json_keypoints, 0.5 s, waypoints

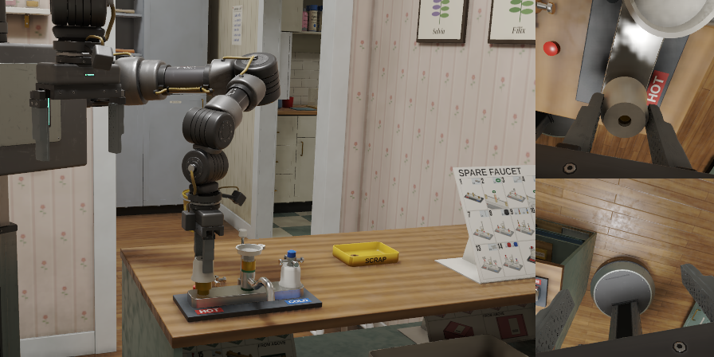R 599 -157 397, 0 0 -100, 0 -100 0, 110. L 453 237 102, 1 0 -100, 90 -43 1, 43. Base. Camera 1433 -717 550, -64 75 -19, 76 65 4
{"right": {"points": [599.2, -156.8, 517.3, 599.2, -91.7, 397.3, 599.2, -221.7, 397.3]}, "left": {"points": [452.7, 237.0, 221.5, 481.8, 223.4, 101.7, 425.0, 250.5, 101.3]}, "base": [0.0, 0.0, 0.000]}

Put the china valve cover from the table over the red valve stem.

{"right": {"points": [599.3, -156.6, 517.2, 599.3, -91.6, 397.2, 599.3, -221.6, 397.2]}, "left": {"points": [453.7, 237.6, 215.3, 479.3, 225.7, 95.5, 429.5, 249.4, 95.2]}}
